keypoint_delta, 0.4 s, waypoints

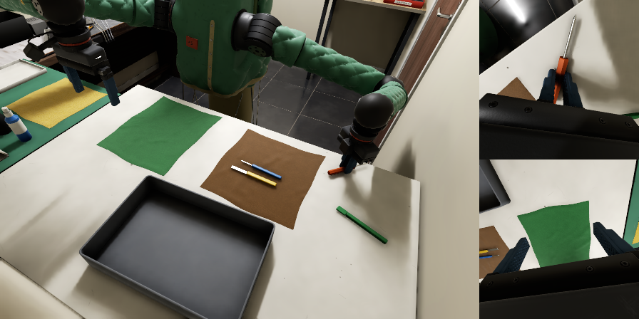R -345 377 580, 0 100 0, -90 0 44, 110. L 348 586 544, 0 100 0, 33 0 -95, 14. Base. Camera 1404, 3 72 69, 100 -4 0

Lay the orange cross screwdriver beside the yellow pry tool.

R499500501 L440453485491499511507499487 B500500500
